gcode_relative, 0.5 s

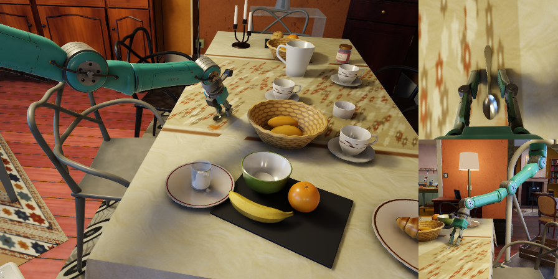R 1187 -92 19, 52 9 -85, 18 -98 0, 34. Camera 347 -816 595, 61 58 -54, 70 -72 2

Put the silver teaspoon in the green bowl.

G91 G1 X-0.3 Y0.2 Z0.1 A0.1 B0.2 C0.0 S0.0
